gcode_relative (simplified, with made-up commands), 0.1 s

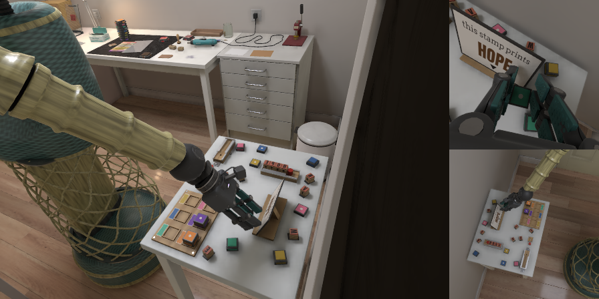R 849 -183 842, 59 12 -80, 20 -98 0, 31. Base. Camera 991 -583 1427, -33 70 -64, 93 35 -10

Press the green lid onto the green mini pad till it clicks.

G91 G1 X-0.2 Y-8.7 Z-3.9 A0.0 B0.2 C2.1 S18.9
